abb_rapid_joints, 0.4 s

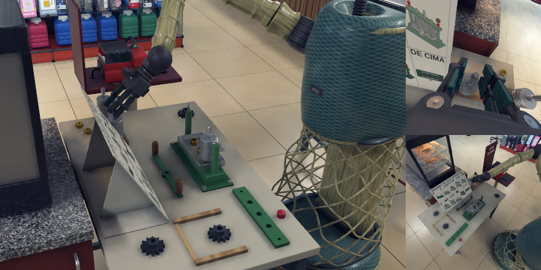R joints 127 44 42 109 55 51 91, 876 -285 144, 72 -13 -68, -18 -98 0, 36. Torso joints 542. Base. Camera 1485 1159 969, -48 -71 -51, -84 54 4
MoveAbsJ [126.9,43.7,41.9,109.0,55.5,50.9,90.8], vmax, fine, tool0;
g_MoveTo 35.9;
Set_torso [542.4];
Set_base [0.0,0.0,0.0];

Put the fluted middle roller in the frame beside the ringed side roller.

MoveAbsJ [126.9,43.7,42.0,109.0,55.5,50.9,90.8], vmax, fine, tool0;
g_MoveTo 0.0;
